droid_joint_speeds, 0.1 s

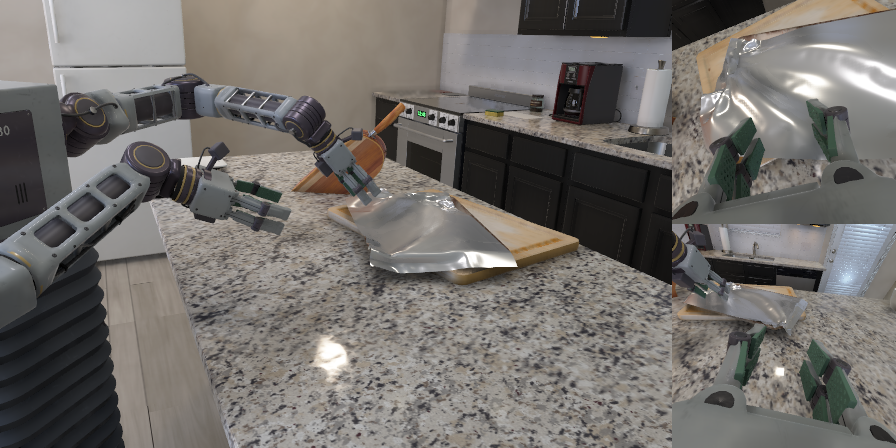R joints 69 15 -76 114 -158 60 67, 525 226 169, 65 66 -38, 65 -74 -18, 57. L joints 32 95 -33 111 -123 70 68, 559 613 112, 47 43 -77, 68 -74 0, 67. Torso joints 322. Camera 986 -602 476, -36 87 -33, 92 38 1

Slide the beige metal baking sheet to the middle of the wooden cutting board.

[0.00, 0.00, 0.00, 0.01, 0.00, 0.00, 0.00, 0.49, -0.12, 0.14, -0.16, 0.62, -0.55, -0.26, 0.58, 0.37, 0.000]
